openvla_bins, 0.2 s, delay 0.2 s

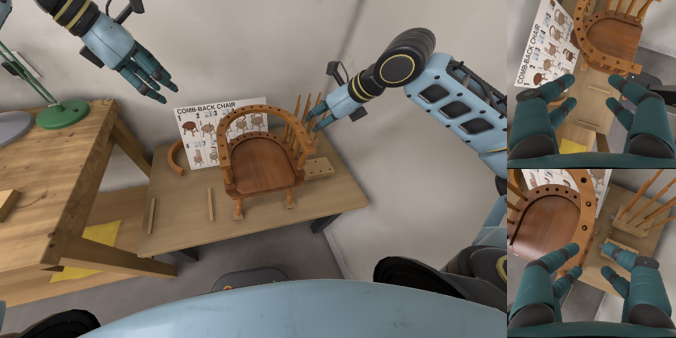R 187 -142 489, -28 19 94, 81 -47 34, 29, tips 19 -23 131, 19 22 132, -19 21 131, -19 -21 131. L -205 -188 382, 42 32 85, 49 71 -51, 42, tips 18 29 131, 19 -29 131, -19 -29 131, -19 29 131. Base. Head -8 54. Camera 715, 0 -58 -81

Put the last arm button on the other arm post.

136 126 164 136 133 142 83 128 128 128 128 128 128 128 128 128 128 128 128 128 128 128 128 128 128 96 128 128 128 128 128 128 128 128 128 128 128 128 128 128 128 128 128
